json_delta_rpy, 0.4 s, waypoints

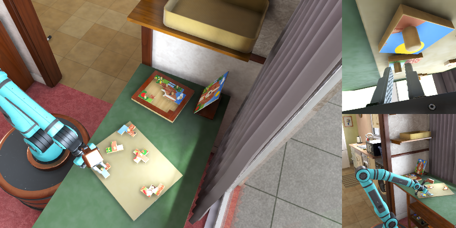R 493 -188 35, 70 -29 -65, 38 92 0, 22. Camera 783 -594 1239, 0 54 -84, 99 13 8

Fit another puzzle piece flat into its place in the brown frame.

{"arm": {"position": {"x": -0.2, "y": -0.5, "z": -0.4}, "rotation": {"roll": -0.4, "pitch": -0.2, "yaw": 0.0}, "grip": 0.00}}
